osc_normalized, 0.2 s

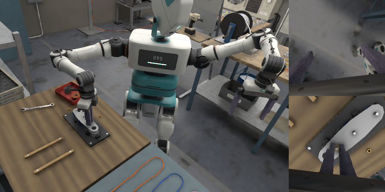R 420 -293 69, 0 0 -100, -100 2 0, 12. L 398 429 242, 0 0 -100, 0 -100 0, 128. Base. Camera 1155 -7 845, -79 -3 -61, -11 99 9

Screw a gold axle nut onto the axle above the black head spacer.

[0.002, 0.000, -0.001, 0.002, 0.000, -0.616, 0.64, 0.000, 0.000, 0.000, 0.000, 0.000, 0.000, -1.00, 0.000, 0.000, 0.000]
